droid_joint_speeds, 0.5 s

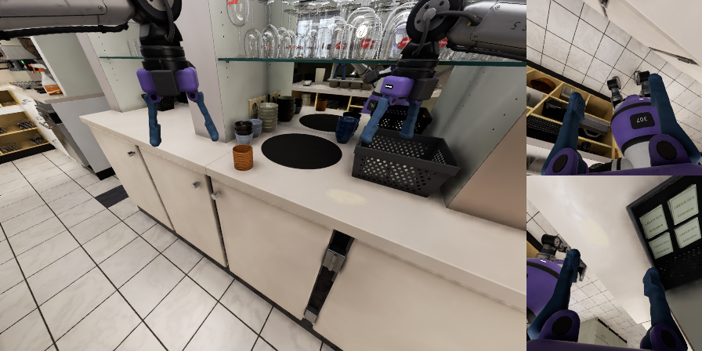R joints 146 57 -127 92 -62 101 -152, 451 -397 182, 0 0 -100, 0 -100 0, 100. L joints 126 13 -103 73 -55 97 -122, 498 60 199, 0 0 -100, 0 -100 0, 100. Torso joints 146. Camera 126 -20 339, 80 -18 -57, -22 -97 0

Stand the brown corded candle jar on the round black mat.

[-0.08, -0.07, 0.08, 0.10, -0.04, -0.23, 0.13, 0.00, 0.00, 0.00, 0.00, 0.00, 0.00, 0.00, 0.00, 0.00, 0.000]
